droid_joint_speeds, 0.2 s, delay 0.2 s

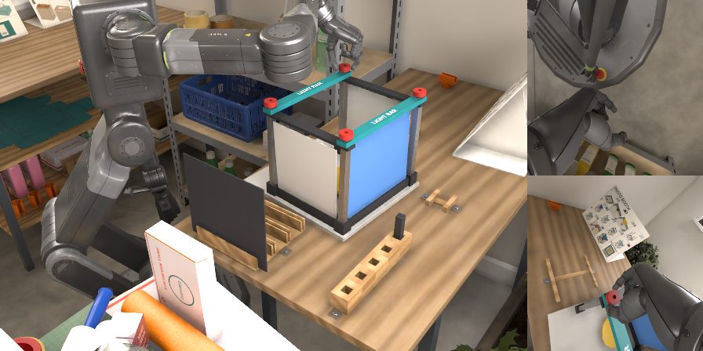R joints 94 39 -85 105 57 -93 83, 524 -174 1070, -1 -1 -100, 94 -35 0, 16, tips 12 25 124, 15 68 125, 6 44 65, -10 41 59, -22 39 53. L joints -2 15 -69 30 -26 -22 3, 56 309 388, 14 72 -68, -8 69 72, 27, tips 15 -17 124, 15 -76 126, 7 -44 74, -10 -40 66, -21 -39 59. Torso joints 336. Base. Camera -69 -1364 1629, 24 79 -56, 95 -32 -5

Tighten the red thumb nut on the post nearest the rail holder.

[-0.15, 0.24, 0.19, -0.35, 1.06, 0.84, -2.39, 0.82, 0.000, 0.000, 0.000, 0.000, -0.001, 0.005, 0.000, 0.000, 0.000, 0.000, 0.000, 0.000, 0.000, 0.000, 0.000, 0.00, 0.00, 0.00, 0.00, 0.00, 0.00, 0.00, 0.72, 0.000, 0.000, 0.000, 0.000, 0.000, 0.000, 0.000, 0.000, 0.000, 0.000, 0.000, 0.000, 0.000, 0.000, 0.000, 0.000, 0.000, 0.000, 0.00]
